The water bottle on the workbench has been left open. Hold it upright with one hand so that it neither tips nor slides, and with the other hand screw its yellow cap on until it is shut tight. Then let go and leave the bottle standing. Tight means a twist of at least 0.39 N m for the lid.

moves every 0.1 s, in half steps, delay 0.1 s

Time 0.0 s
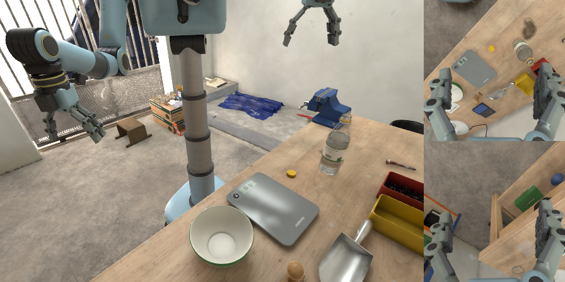C534 R408576366500600499600500494104e412546441 L567533409500600501600500495104e614445465

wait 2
L507506493497496500500
L516516482493492499500
L526526472487486498500
L534534464484482498500
L543544458482476496500
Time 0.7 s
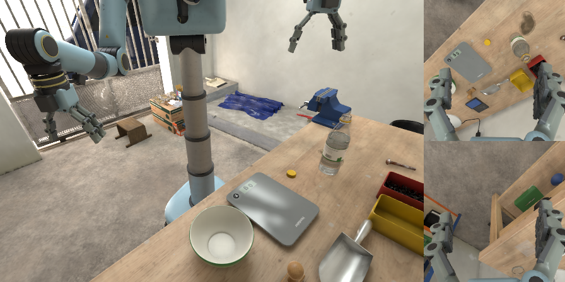C534 R408576366500600499600500494104e412546441 L572539403501600493600500505104e618457468

L548554458479468496500
L551560461479464496500e517632531
L554564467479460496500e504622527
L553566474480460494500e496614527
L545566483483460494500
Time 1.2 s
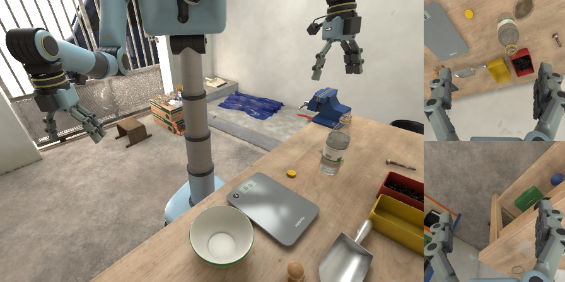C534 R408576366500600499600500494104e412546441 L586556393510597477593499537104e620487474

L538560493486464494500
R499498501 L531550497489470494500
L521540502493476496500
L514524503496484496500
L506510503
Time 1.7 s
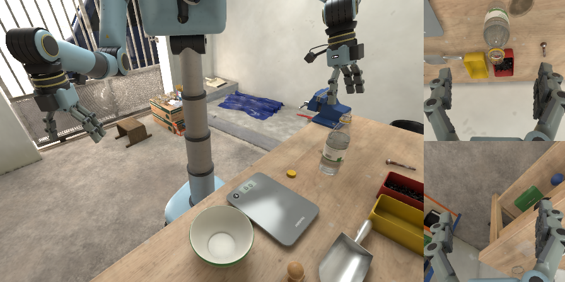C534 R408576366500600499600500494104e412546441 L594568393520594473580500560104e616505480

L501502501500498500500
hold
hold
R504500499499502499500 L501508499499500499460
R510500496497504494500 L504520493499500499460
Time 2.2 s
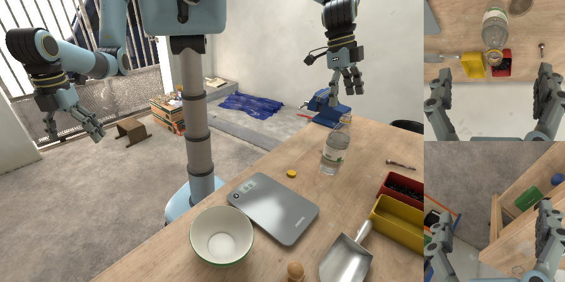C534 R409576366500600499600500494104e412546441 L594569393521594473580500560103e615507480

R520502492496510487500 L509536489500500500460
R530502488493516482500 L511548486500500500466
R537502483490518476500 L511550486
R541502482492520472500 L509542489
R543502483493522470500 L506526492
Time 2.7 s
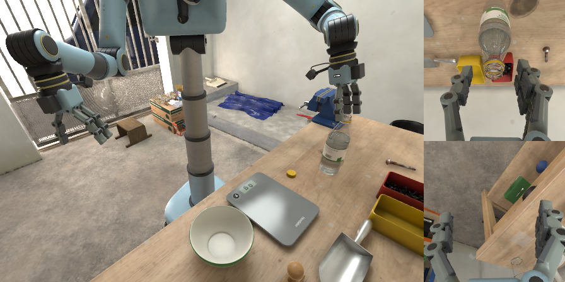C534 R417577362518598492596481480104e411547442 L597581389520594473580500560060e606524481

R540502483495522472500 L503514497500500500462
R540502483495522472500
R540500483496522470500
R537500486499522470500
R534500486500524472500 L500498500
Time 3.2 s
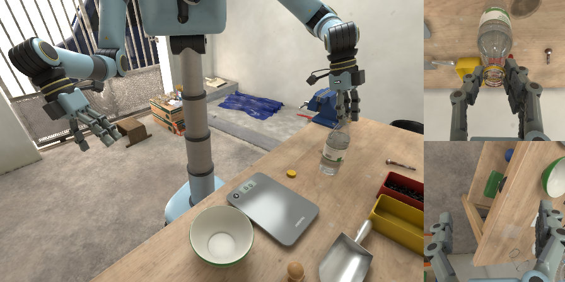C534 R428577357541590482581456462104e409548444 L597583389520594473580500560027e604526481

R534502486502524470500 L500492500
R534500486502522470500 L500480500500500500493
R533498488505522470500 L499456501500500500504
R531498489506522472500 L497436500
R530498488509522472500 L492432497499504499500
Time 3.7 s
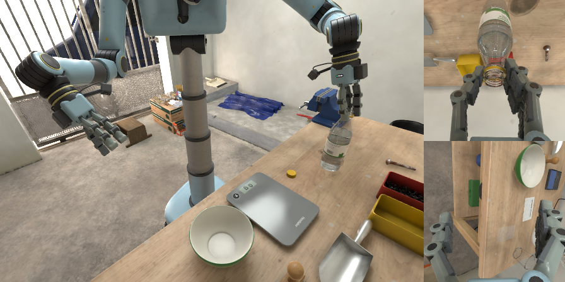C534 R438578353559577475557439445104e409549446 L597575388520594473580500560027e609519480

R531500489509522472500 L482442493499510499500
R530498490509522472500 L465460481500518500500
R527498490510522470500 L448474473500524500500
R526498489512520472500 L437480467500530500500
R524498490512520472500 L431480464499534501500
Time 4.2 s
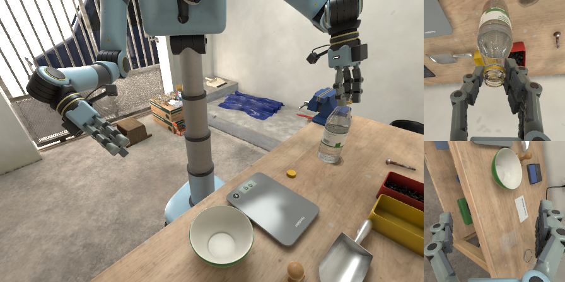C534 R446577350572562468526434430104e410550448 L587565383516594470590499544027e604526473

R526498492513520470500 L428482464499534501500
R526498492514520472500 L428484464497534500500
R526498492514520472500 L428488464497534500500
R524498493514518472500 L428490464500532500500
R521500493516518473500 L427492463500532500500
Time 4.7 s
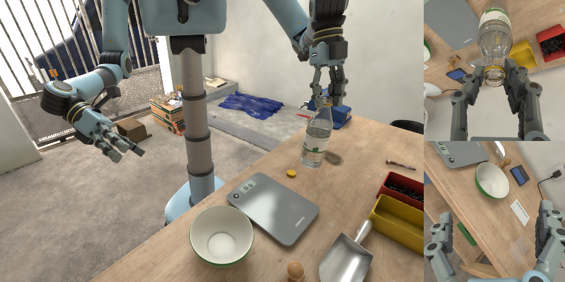C534 R453577347580546462495442419104e412551449 L567562373505594466599499514027e583543461

R521498490516518473500 L424492463499534501500
R523498492517518472500 L424494463499532501500
R524496493517516472500 L423494461499532501500
R521498493517516472500 L418492460500532500500
R520496492517516472500 L414490458500530500500
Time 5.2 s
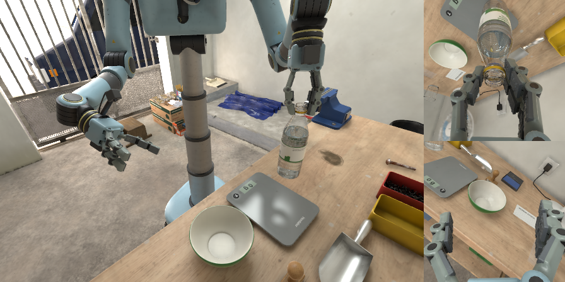C534 R459577345583532455468461414104e415551450 L546561361495594467598499483027e558549447

R521498493520514472500 L411490458500528503500
R521496493520514472500 L413490460499528501500
R521496493520514472500 L414490461499528501500
R520498495519512473500 L413488460499528501500
R518500496517510478500 L413488460499528501500
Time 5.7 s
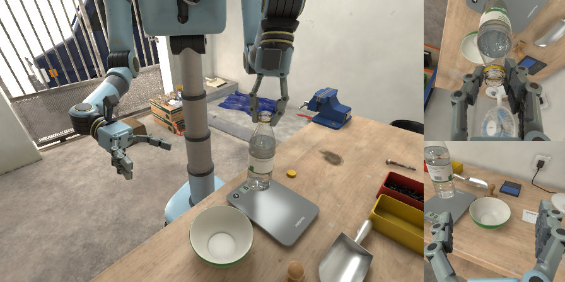C534 R465576342584518449450489414104e418551451 L522560350486594469590500457027e534546435

R513498496514508480500 L411490461500530500500
R507498499509506489500 L413492462500530500500
R503498500503504494500 L414490464499530501500
L415490465499528501500
L417490464500528503500
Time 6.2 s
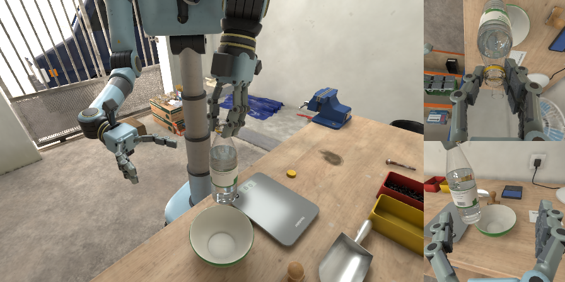C534 R467576342583514446445500416104e420552451 L498558339478594475574499433027e518536425

L423490467500526503500
L434490473499522501500
L453492484499516501500
L473492493499510501500
L490494498
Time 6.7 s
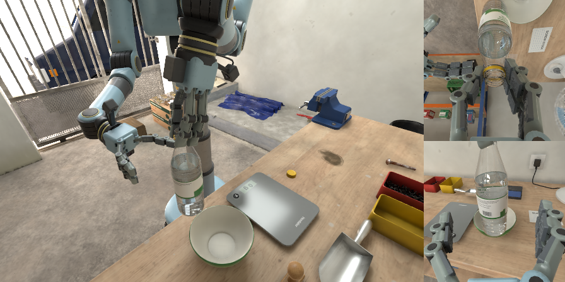C534 R467576342583514446445500416104e420552451 L482557332473594479560500420027e511526419

L499496499500500500500
hold
L501496501
hold
hold
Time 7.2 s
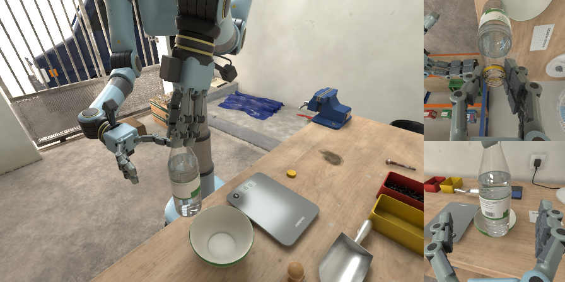C534 R467576342583514446445500416104e420552451 L482557332473594480560500420027e511526419

hold
hold
hold
R500498503
hold
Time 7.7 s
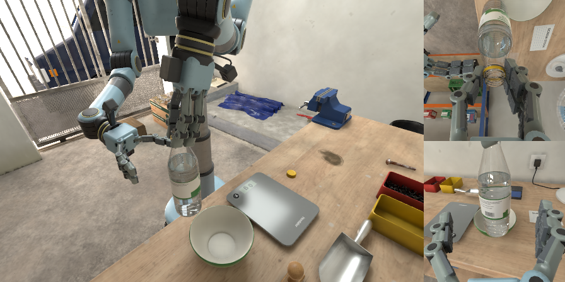C534 R467576342583514446445500416104e420552451 L482557332473594480560500420027e511526419

hold
L500496503
hold
R507500499
R518500490
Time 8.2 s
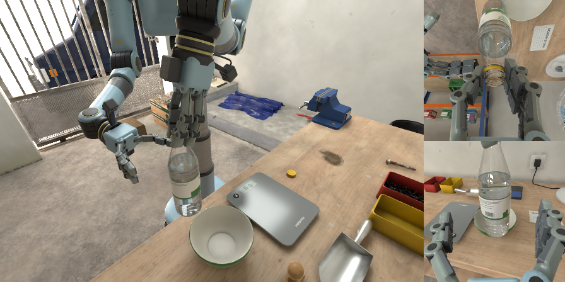C534 R467576341583514446445500416104e420551451 L482557332473594480560500420027e511526419

R536504479
R554508464 L501496501
R563510458501500501484
R560508464
R543506475
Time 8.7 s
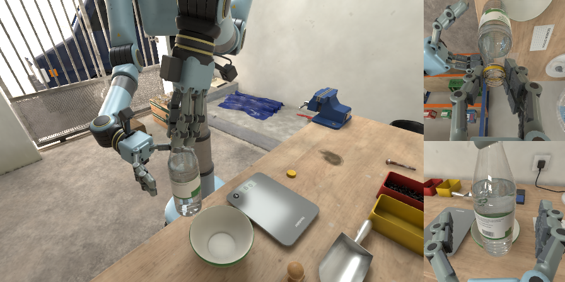C534 R481579332583514446446500416097e426543438 L482557332473594480560500420027e511526419

R524502485
R510500493500500500462
hold
hold
hold
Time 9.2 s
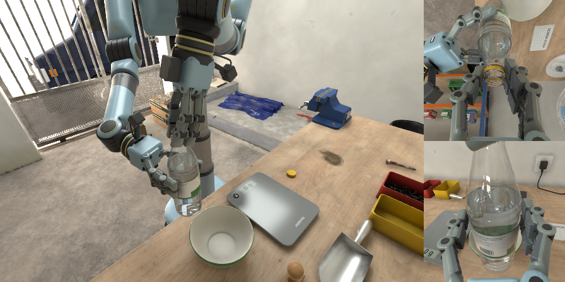C534 R485579330583514446446500416062e428538433 L482557332473594480560500420027e511526419

hold
hold
hold
L501496501500502500504
L501498501500502500529
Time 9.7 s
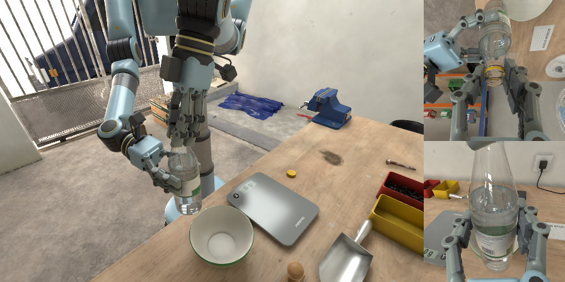C534 R485579330583514446445500416055e428539433 L482557332473594480560500420026e511526419

R500498503500500500492
hold
R501494501499500501504
hold
hold
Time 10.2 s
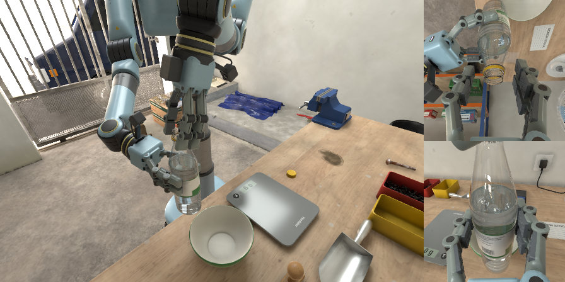C534 R485579330583515446445500416052e428539434 L482557332473594480560500420056e511526418

L501494504
L503484506
L508472509500498500500
L514464514500496500500
R499498501 L527478524506488503500
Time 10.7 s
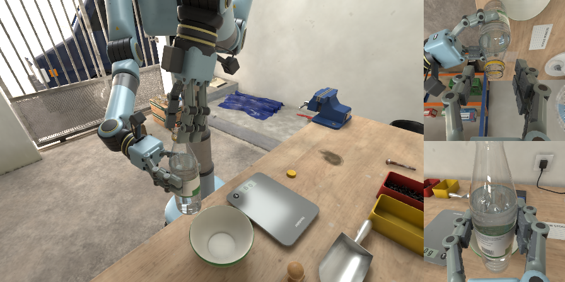C534 R485579330583515446445500416052e428539434 L484551334473594479561500421056e511526419

L539508537514476506500
L552538550524462507500
L562556560528448509500
L566566559530436510500
L563570547528428509500
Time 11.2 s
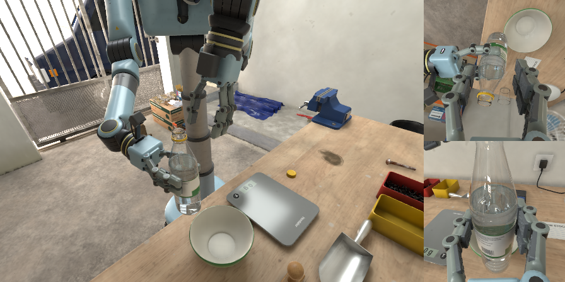C534 R485579330583515446445500416052e428539434 L498561347473595487586519453056e520538426

L561572533525422506500
L558572522523418503500
L556570515520416503500
L556566512520414503500
L559564517520414503500
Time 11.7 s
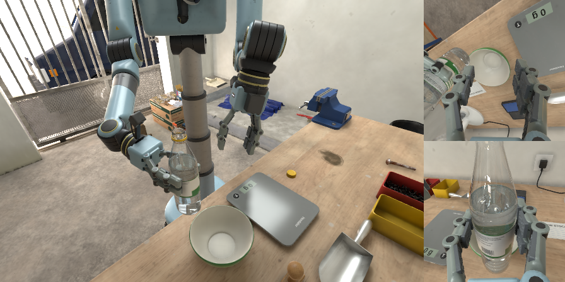C534 R485580330583515446445500416052e428539434 L514581352478597489592525532056e531546435

L562560526518416502500
L563554536520416500500
L563548542520416500500
L565548546520416500500
L565548546518416499500
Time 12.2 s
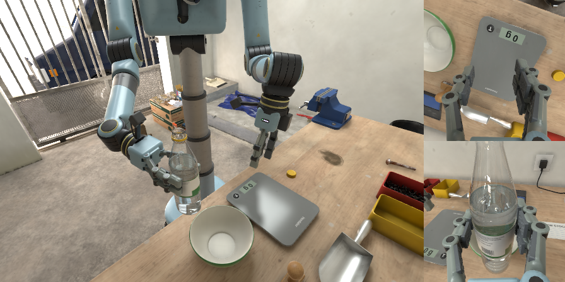C534 R485579330583515446445500416052e428539434 L531596362485599493539512591056e542551444

L565548543514416497500
L566548539511414497500
L566550539510414496500
L566552539509414494500
L563550542509416494500
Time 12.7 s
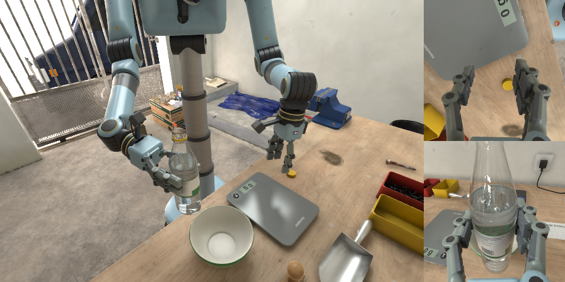C534 R485579330583515446445500416052e428539434 L550610373493600496461501592056e553554454

L560546547507418496500
L553538546506426494500
L544528539506442494500
L528518529504462496500
L515508516503480497500
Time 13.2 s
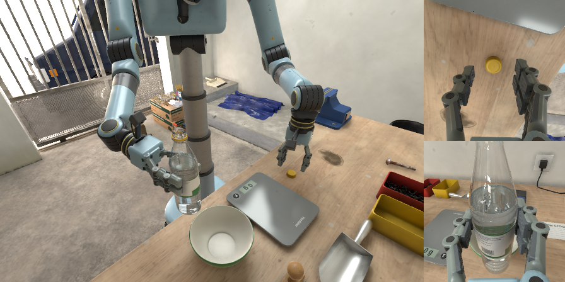C534 R485579330583515446445500416052e428539434 L563620383499600500415500553056e561554462

L504502507501492499500
hold
hold
hold
L500506500
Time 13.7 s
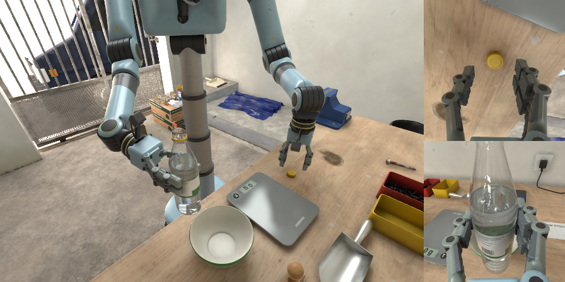C534 R485579330583515446445500416052e428539434 L563620384500600500413500550056e561554462

L499514501
L500522503
L500530503
L500532503
L500526503
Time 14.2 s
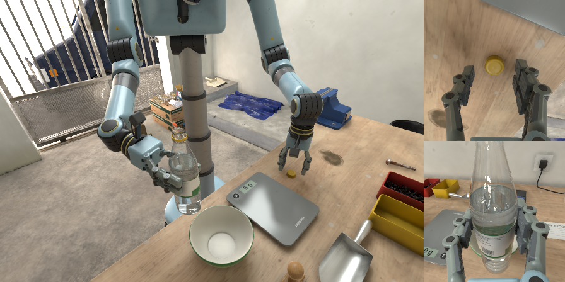C534 R485579330583515446445500416052e428539434 L563627384500600501414500550056e559555462

L500516503
L500508503497500500462
hold
L500500500500500500500
L500498500
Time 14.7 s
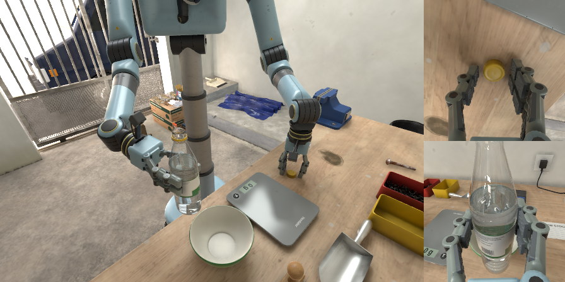C534 R485579330583515446445500416052e428539434 L563629384500600500414500550031e559555462

hold
hold
hold
hold
hold
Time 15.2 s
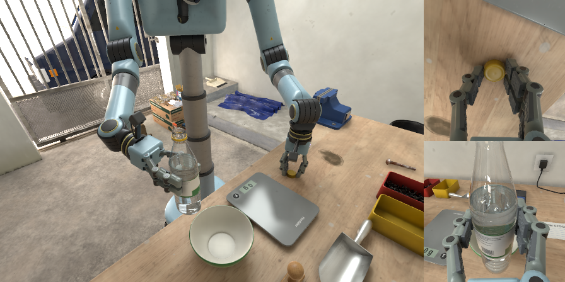C534 R485579330583515446445500416052e428539434 L563629384500600500414500550030e559555462

L499490501
L499476501
L497460500
L493448493
L476444479500498503500
